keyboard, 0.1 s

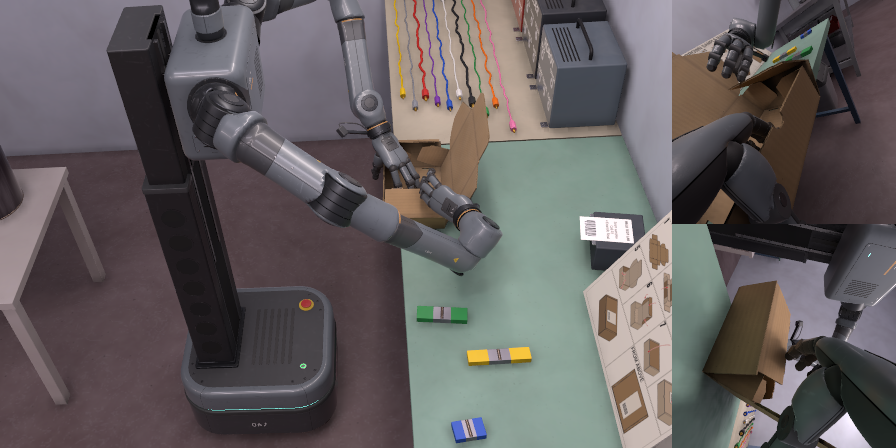R 181 1281 1400, 29 41 86, -87 -25 42, 96, tips 18 -17 119, 30 114 118, 6 113 121, -18 110 119. L 44 1372 1545, 2 99 -13, -58 12 81, 96, tips 17 20 118, 29 -109 122, 6 -111 122, -18 -112 119. Base. Camera 2181, -5 69 72, 100 7 0

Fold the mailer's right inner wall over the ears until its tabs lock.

R> a2 r1 index 0 -1 1 middle 0 -1 1 ring 0 -1 0 L> middle 0 -1 0
